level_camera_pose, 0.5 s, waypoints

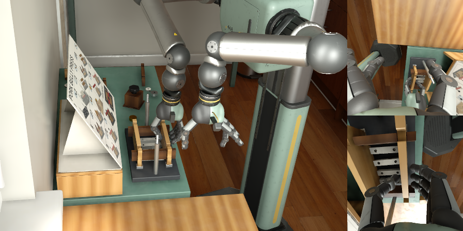R 34 991 1380, -5 100 5, 98 4 17, 24, tips 0 -22 145, 23 20 147, 0 20 147, -23 20 147. L 142 855 1163, 0 100 0, -99 0 -17, 96, tips 0 58 145, 23 -102 129, 0 -56 147, -23 -102 129. Base. Camera 1078, 3 55 84, 100 -6 0
R509748595495600505598504517024t500500500i500500500m500500500r500500500 L536714541500600500401500483096t500500500i500500500m500500500r500500500 B500500500

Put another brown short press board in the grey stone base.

R507723599495600505599504515025t500499500 L536714541500600500401500483097t500501500
